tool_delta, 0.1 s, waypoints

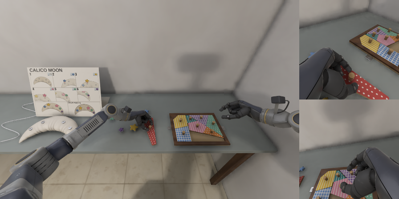R 346 428 388, -76 63 17, 22 0 98, 16, tips 15 25 124, 15 69 125, 7 43 74, -10 41 66, -21 39 59. L -4 570 418, 60 72 -36, -52 0 -85, 17, tips 15 -24 124, 15 -69 125, 6 -44 74, -10 -40 66, -22 -39 59. Base. Head 0 41. Camera 1359, 0 66 75, 100 0 0

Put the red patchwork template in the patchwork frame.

R500500500500500500499t500500500i500499500m500500499r500500500l500500499 L499499502500500502499t500501500i500500500m500500499r500500500l500500500 B500500500 E500500
